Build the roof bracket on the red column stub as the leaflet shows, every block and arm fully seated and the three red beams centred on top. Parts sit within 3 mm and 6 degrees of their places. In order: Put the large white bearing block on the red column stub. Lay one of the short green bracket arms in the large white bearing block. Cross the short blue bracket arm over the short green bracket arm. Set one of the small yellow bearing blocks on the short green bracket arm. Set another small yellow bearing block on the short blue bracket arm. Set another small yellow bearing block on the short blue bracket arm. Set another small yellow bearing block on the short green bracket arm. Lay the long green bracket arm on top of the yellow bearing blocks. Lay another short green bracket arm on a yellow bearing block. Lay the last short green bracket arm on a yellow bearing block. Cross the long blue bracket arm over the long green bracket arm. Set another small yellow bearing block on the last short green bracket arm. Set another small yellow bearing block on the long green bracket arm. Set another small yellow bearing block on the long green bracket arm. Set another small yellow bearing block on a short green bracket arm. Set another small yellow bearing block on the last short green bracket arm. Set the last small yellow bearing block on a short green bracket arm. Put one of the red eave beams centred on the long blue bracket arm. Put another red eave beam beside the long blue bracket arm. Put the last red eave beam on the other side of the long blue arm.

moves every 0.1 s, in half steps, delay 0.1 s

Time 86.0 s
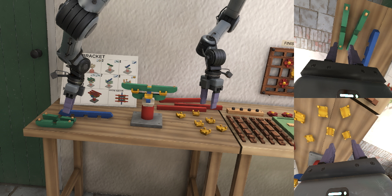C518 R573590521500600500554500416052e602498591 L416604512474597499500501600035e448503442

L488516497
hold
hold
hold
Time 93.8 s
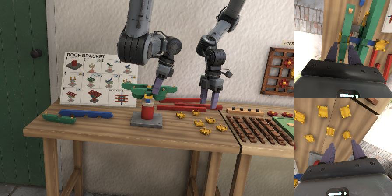C518 R573590521500600500554500416052e602498591 L512579526474597501505500600035e490522451

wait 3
L500488500
L498474499
L489458500500502500500
L474450500
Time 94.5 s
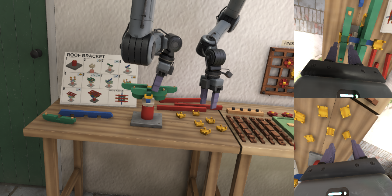C518 R573590521500600500554500416052e602498591 L512575526474597501505500600035e493522450

L445462496500504500500
L419480496
L404496496499504502500
L402510496499506502500
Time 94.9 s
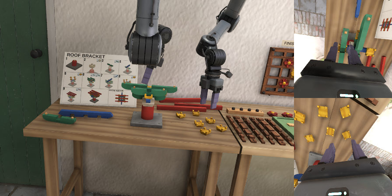C518 R573590521500600500554500416052e602498591 L498568525475597502507500600035e498521443

L402518496
L400524495500504500500
L401528498500506500500
L404530496500506500500
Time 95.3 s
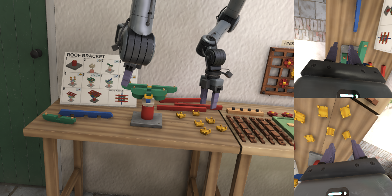C518 R573590521500600500554500416052e602498591 L475573524475597502511501599035e492520441

L406534495502504501500
L408540496502504501500
L406544495500506500500
L410546497
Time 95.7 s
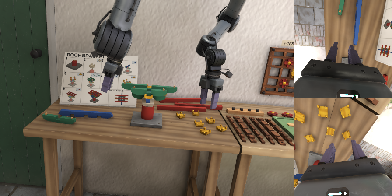C518 R573590521500600500554500416052e602498591 L454581524474597504515500599035e474516440

L413550496500504500500
L415552495500506500500
L415552495
L417552496502504501500
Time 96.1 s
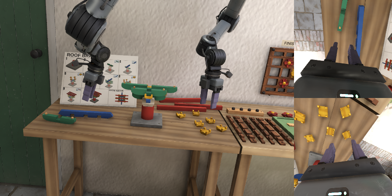C518 R573590521500600500554500416052e602498591 L435593523475597504519501598035e455507442

L424548496502506501500
L432542497
L446534499500502500500
L461528499500502500500
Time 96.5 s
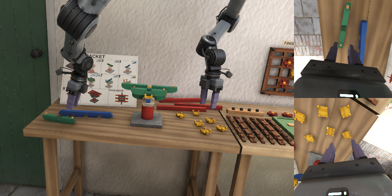C518 R573590521500600500554500416052e602498591 L418603522474597505521500598035e448504446

L477520499
L489514500
L497508501
hold
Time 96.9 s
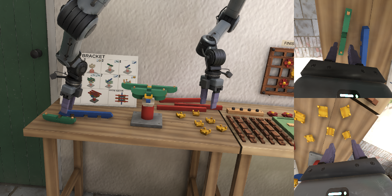C518 R573590521500600500554500416052e602498591 L413607522475597505522500597035e447504450

hold
L498508499
L496518500
L493526501
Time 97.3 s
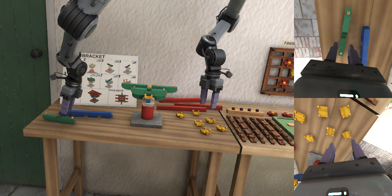C518 R573590521500600500554500416052e602498591 L413609522475597505522500597035e447504450

L490532502
L490534502
L493532501500502500465
L495522502
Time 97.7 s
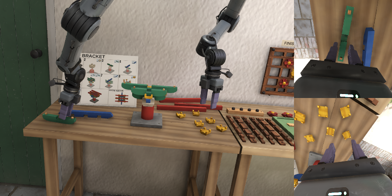C518 R573590521500600500554500416052e602498591 L411616523475597505523500597035e448506455

L496512500
hold
L500502500
hold
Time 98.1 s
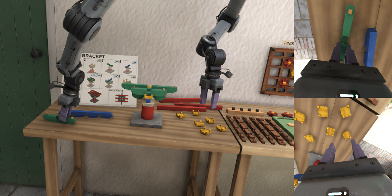C518 R573590521500600500554500416052e602498591 L410618523475597506523500597019e448507458

hold
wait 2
L504490500
L507474499
L512450497
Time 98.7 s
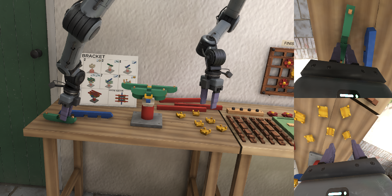C518 R573590521500600500554500416052e602498591 L411617523475597506523500597019e448506457

L519428495e495488450
L523414497
L529408497
L538408503500498500500
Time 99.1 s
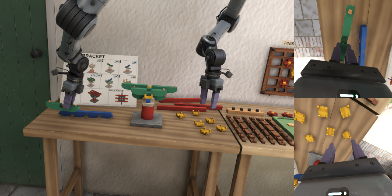C518 R573590521500600500554500416052e602498591 L416600522474596506523500597019e447504447

L551416508500496500500
L563424516499496497500
L566434519498496499500
L549458516498496499500
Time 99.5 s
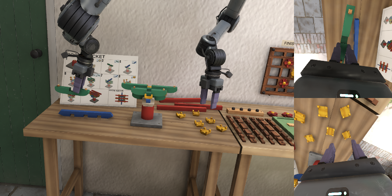C518 R573590521500600500554500416052e602498591 L428581524475597506521500598019e449504443

L534480512498496499500e530526526
L526488511e527522522
L526490515e502508520
L526488515502500501500e462482523
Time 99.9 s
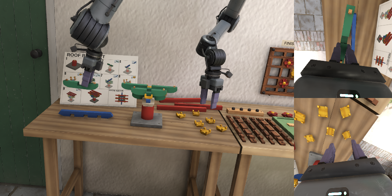C518 R573590521500600500554500416052e602498591 L436577527475597505519500598019e456510448

L525484519e422454530
L526488511501498498500e403430540
L534488508499496497500e413428552
L543488512e430434568
